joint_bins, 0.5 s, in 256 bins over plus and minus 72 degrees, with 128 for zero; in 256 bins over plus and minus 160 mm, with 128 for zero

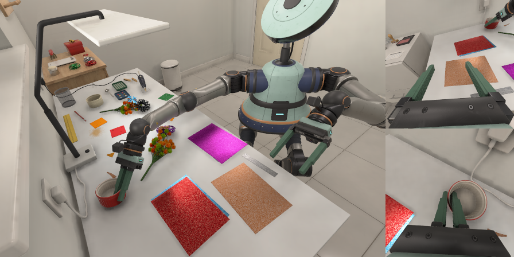R joints 93 43 -69 28 -108 52 -2, 709 -566 777, 74 -20 -64, -26 -96 0, 11. L joints 88 18 -62 87 -123 57 20, 605 -62 878, 68 -61 -41, -70 -70 -14, 80. Torso joints 21. Camera 1023 -199 1319, -76 -22 -61, -19 98 -11

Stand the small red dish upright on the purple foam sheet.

129 129 127 131 127 130 131 0 128 128 128 128 128 128 128 255 128
